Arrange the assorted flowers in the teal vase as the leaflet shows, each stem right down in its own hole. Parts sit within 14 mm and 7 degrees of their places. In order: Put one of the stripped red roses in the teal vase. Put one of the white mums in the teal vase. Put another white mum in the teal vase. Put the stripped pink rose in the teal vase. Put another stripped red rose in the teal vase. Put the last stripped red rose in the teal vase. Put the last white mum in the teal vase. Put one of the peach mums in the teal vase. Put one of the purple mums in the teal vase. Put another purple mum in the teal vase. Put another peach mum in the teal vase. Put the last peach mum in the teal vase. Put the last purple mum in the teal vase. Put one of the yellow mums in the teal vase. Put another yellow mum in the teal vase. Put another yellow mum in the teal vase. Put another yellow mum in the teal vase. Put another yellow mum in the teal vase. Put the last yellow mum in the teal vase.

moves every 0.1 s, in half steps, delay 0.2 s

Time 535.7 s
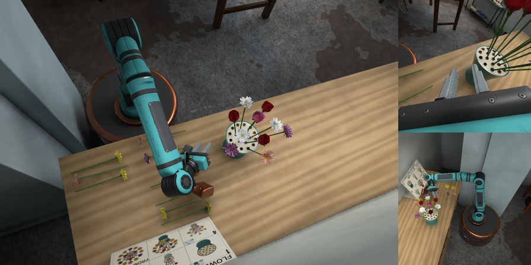C567 R528742338545546577581444485028

R417544535439450462500
R417546535439450462500
R420546532439448462500
R422544531439448462500
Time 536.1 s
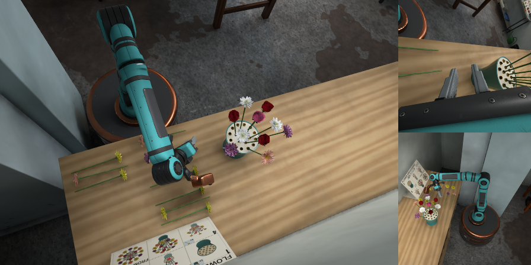C567 R515749343537562569565430529028

R422544531439448462500
R422544531439448462500
R422544531439448462500
R423542530437448464500
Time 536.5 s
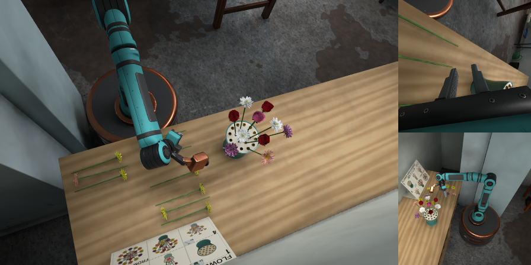C567 R502757348535576555535435568028

R426542529437448464500
R428542530439448465500
R432544531439450465500
R441546529444454469500
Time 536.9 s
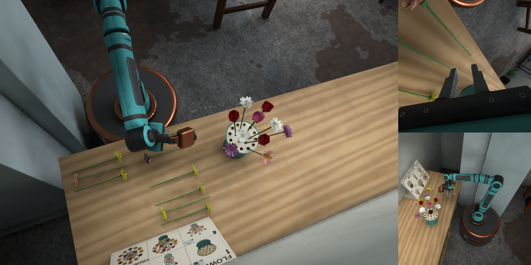C567 R490764353539584537499460592028

R452546527451460473500
R472546522464470482500
R493544517478482490500
R502530511489490495500
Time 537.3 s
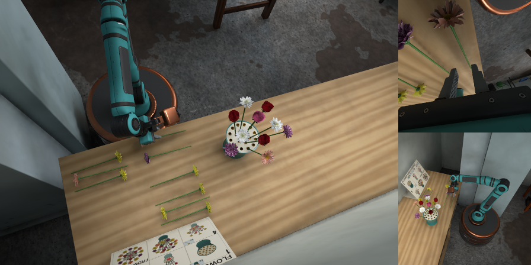C567 R481771357546586523473489596028

hold
hold
R501500503
hold
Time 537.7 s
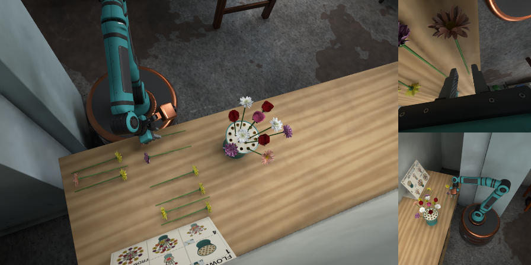C567 R480777359549585519465500594028

hold
hold
R507512505
R515526506
R525544510
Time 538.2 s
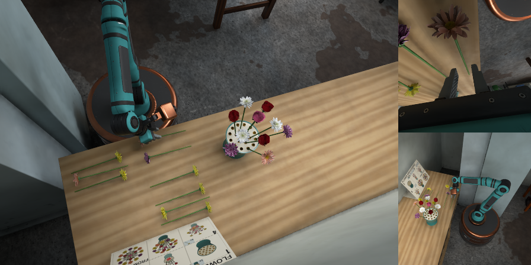C567 R480777359549585518465500594028

R531552512
R530552513
R525544510
R517530507
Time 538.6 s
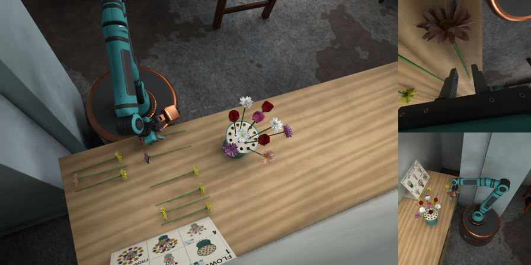C567 R485785361548586519465500594028

R511518505
hold
hold
hold
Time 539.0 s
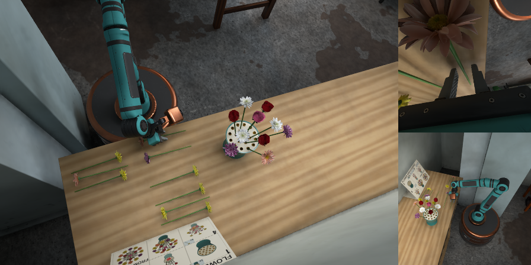C567 R487790362548585519465500594028

hold
R499498502500500500479
hold
hold
hold
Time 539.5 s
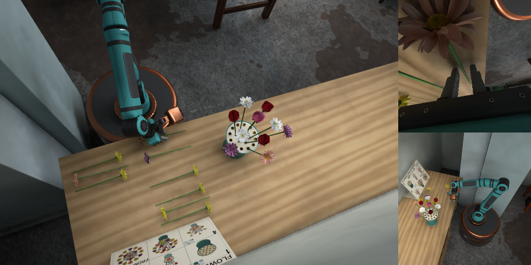C567 R488790362549585518465500594022

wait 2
R499470502
R502440504497500501500
R524410512488490506500
R546398522478480511500
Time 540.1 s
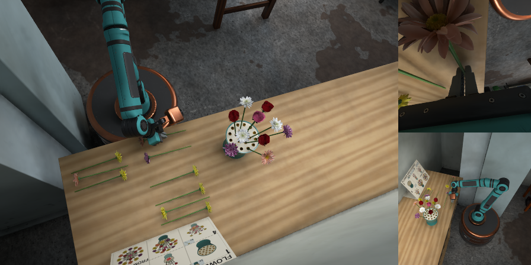C567 R488789362549585519465500594004

R567400529469472517500
R577410534465468519500
R579420533465468519500
R579428533465470519500
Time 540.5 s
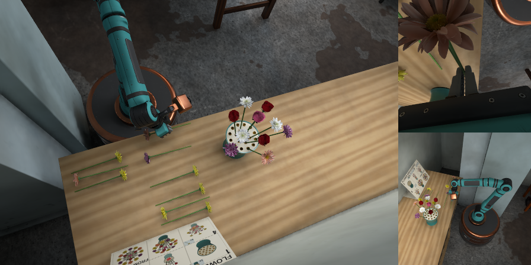C567 R495773365540591512455508589004

R578434532465472522500
R577436534465474522500
R577440534466476525500
R577440534466478525500
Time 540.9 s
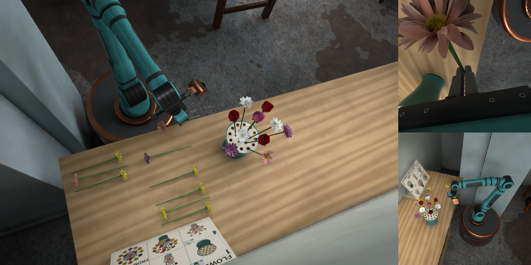C567 R508761370527596499439518577004

R579442533465480527500
R579440533463482528500
R581440534462484530500
R584440536460486533500
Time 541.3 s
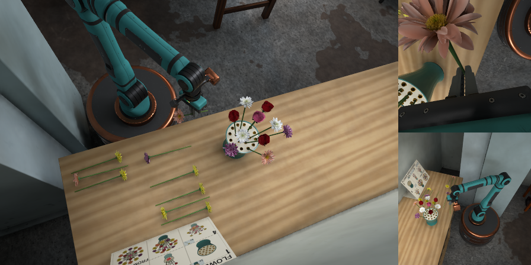C567 R521752375513598482427521565004

R591436537458488536500
R599434537454488539500
R613430534449490545500
R629426531443490551500
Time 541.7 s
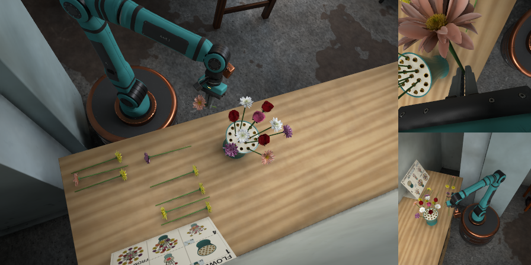C567 R533743380498593464419520555004

R647428519441492557500
R656434506440494558500
R662444488442496559500
R661454471445498559500
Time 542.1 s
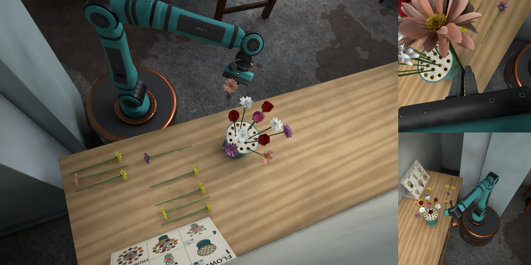C567 R556730384475571434411510544004

R647470453448498554500
R624486440454498549500
R581504442466500535500
R540520452480500522500
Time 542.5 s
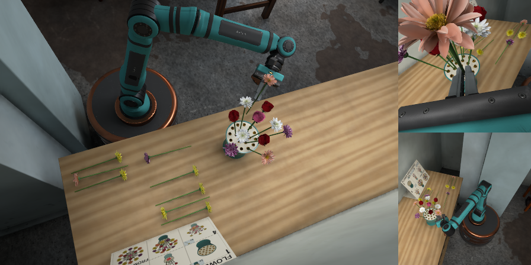C567 R582724380459538417409494542004

R512520469
hold
hold
hold
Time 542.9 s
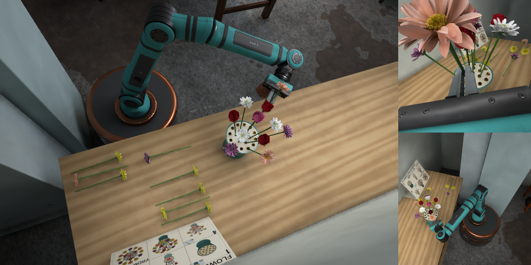C567 R590726373456522413410487543004

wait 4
R496498499
hold
R496496499
hold
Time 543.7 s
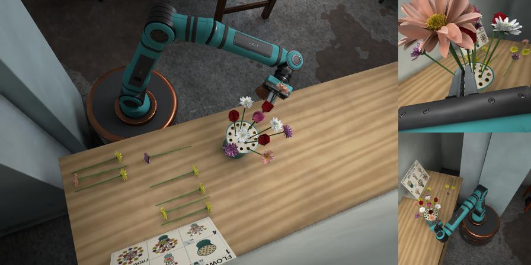C567 R590727372456522413410487542004

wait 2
R496500499
R492506497498500499500
R488516492
R486528488
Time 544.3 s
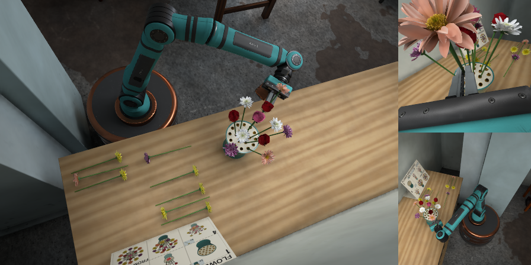C567 R590727372456522413410487542004

R483542483
R478552480
R477556477
R479554478
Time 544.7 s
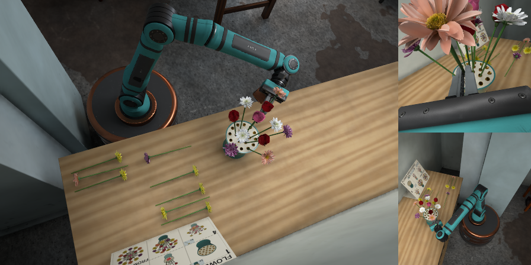C567 R588731370456521413410488543004

R483542483
R488528489
R492514494
hold
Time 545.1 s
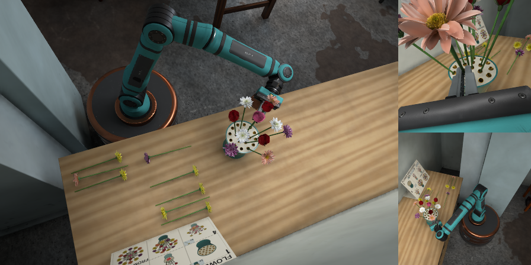C567 R585741366456521413410488543004

hold
hold
R497498501500500500524
hold
hold
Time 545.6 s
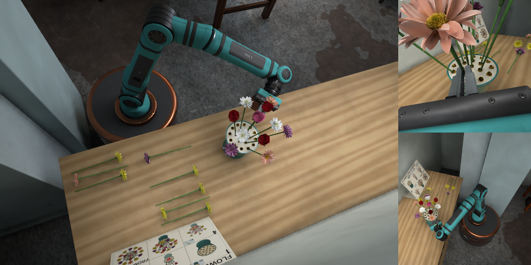C567 R585742366456521413410488543004

hold
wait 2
R509500526
R514504551501500498500
R484510572508502491500
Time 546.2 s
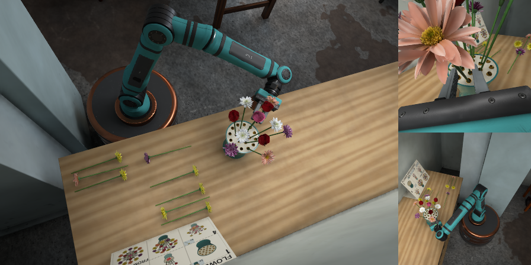C567 R585743366456521413410488543028

R438514572517506485500
R383510550526512477500
R349508522532516471500
R332510493534518468500
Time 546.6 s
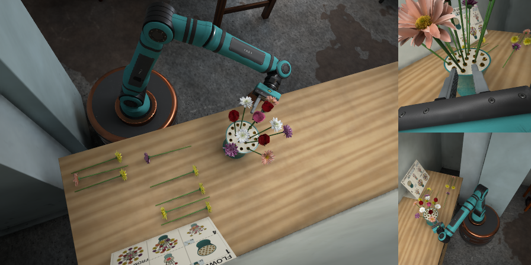C567 R585744373456524414410489543028

R327514473534518468500
R328520456534518468500
R332524447534518468500
R336524442533520467500
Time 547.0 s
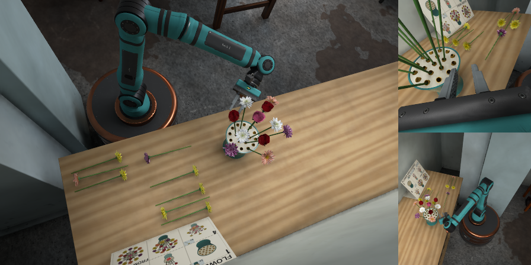C567 R558746376455548425413495549028

R338524439533520467500
R342524437530520467500
R346524437530518467500
R355522439526518469500
